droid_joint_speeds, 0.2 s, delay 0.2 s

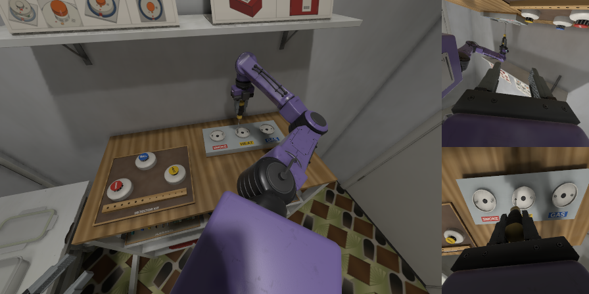R joints 112 111 87 91 -46 -138 -103, 290 -671 212, 0 -1 -100, -71 -70 0, 30. L joints 80 73 76 122 14 -47 -103, 396 81 194, 0 -100 -6, 100 0 0, 60. Torso joints 804. Base. Head -62 49. Camera 86 -68 647, 30 -58 -76, -89 -46 0

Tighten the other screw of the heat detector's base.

[0.00, 0.00, 0.00, 0.01, 0.00, 0.00, 0.01, 0.78, 0.00, 0.00, 0.00, 0.00, 0.00, 0.00, 0.00, 0.36, 0.000, 0.000, 0.000, 0.00, 0.00, 0.00]
